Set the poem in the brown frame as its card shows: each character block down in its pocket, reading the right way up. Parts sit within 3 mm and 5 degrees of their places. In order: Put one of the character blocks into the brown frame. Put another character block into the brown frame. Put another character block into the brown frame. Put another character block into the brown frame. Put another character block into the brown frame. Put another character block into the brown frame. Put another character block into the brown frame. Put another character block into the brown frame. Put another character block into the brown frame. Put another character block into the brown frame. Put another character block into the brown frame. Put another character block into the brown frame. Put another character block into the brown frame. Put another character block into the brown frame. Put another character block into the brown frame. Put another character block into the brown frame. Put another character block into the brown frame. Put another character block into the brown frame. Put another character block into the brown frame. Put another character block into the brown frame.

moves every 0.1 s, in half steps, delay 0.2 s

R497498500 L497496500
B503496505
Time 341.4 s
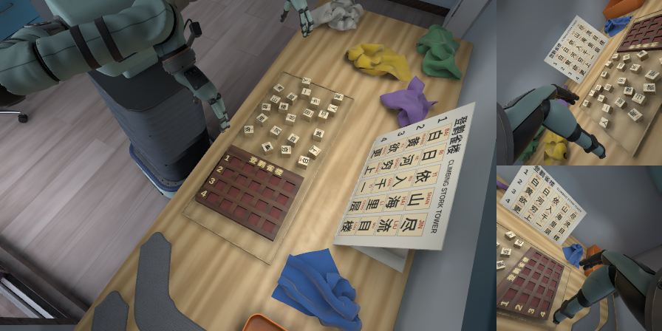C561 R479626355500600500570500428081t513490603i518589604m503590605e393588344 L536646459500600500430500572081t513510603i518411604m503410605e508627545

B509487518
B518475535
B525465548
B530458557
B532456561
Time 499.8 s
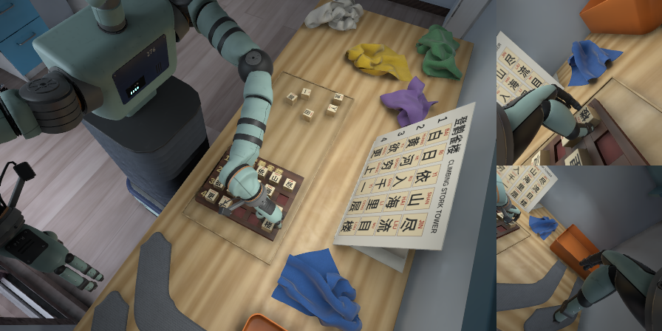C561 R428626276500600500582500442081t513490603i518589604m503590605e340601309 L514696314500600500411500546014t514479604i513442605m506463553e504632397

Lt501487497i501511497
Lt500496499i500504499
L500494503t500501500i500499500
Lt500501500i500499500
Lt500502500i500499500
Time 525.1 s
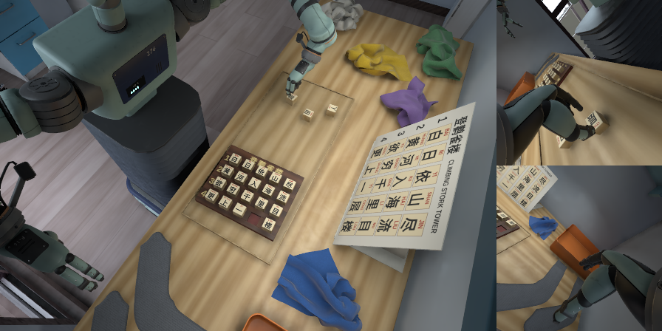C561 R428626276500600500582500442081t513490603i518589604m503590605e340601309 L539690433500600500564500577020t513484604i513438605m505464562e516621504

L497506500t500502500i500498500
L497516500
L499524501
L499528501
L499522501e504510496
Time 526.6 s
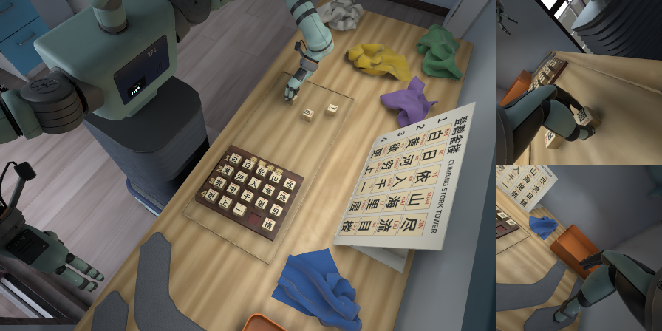C561 R428626276500600500582500442081t513490603i518589604m503590605e340601309 L539698433500600500564500577018t513482605i513439605m505464562e517625503

L499494501t500497499i500504499
L499492501t501490498i501509498m500500498
L499486499t501483496i501514496m500500497
L496476493t501483496i502514496
L489456471499498499500t501483495i502516495m500500497
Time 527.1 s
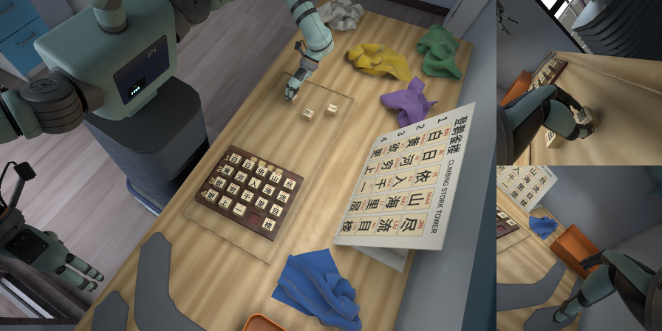C561 R428626276500600500582500442081t513490603i518589604m503590605e340601309 L539697433500600500564500577015t513480604i513442605m505464561e517624503

L480444444500496500500
L471456414500496500500m500500497
L466474392500496500500t501484496e538520442
L464486383500494500500
L461492380497494500500m500500498
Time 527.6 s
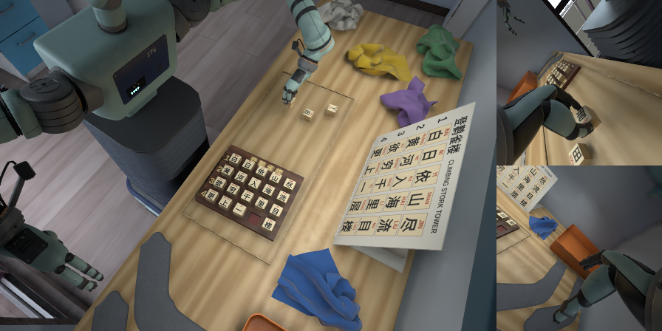C561 R428626276500600500582500442081t513490603i518589604m503590605e340601309 L534687418500600500562499579014t513479604i513442605m505463557e520624499

L461496380497494500500
L461498380499492499500
L461498380499492499500m500500498
L459496381497494500500e517514390
L459496381497494500500e509510387
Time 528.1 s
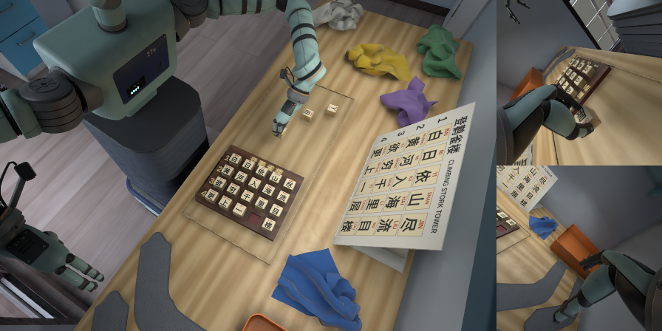C561 R428626276500600500582500442081t513490603i518589604m503590605e340601309 L524686384500600501557499582014t513479604i513442605m505463555e530631476

L461498380499494499500m500499499e500510384
L461498380499494499500e490510382
L461498380497494500500e481508383
L462498382497494500500e468506385
L462498384497492497500
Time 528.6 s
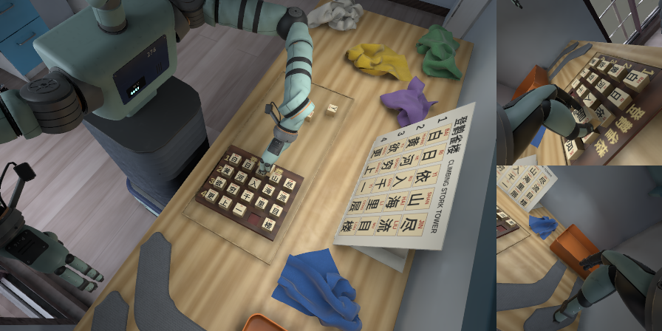C561 R428626276500600500582500442081t513490603i518589604m503590605e340601309 L514686351499600501552499585014t513479604i513442605m505463553e531634444

L465500393497492497500
L470506410
L479516440
L491526470
L497522491497498500500
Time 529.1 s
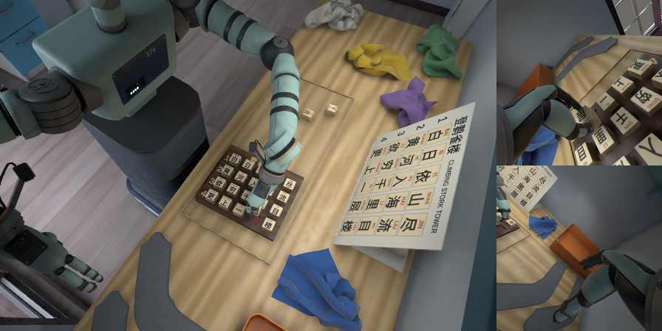C561 R428626275500600500582500442081t513490603i518589604m503590605e340601309 L504687322500600501548499587014t513479604i513442605m505462553e519635415

L500514500
L500506503499498499500
hold
hold
hold
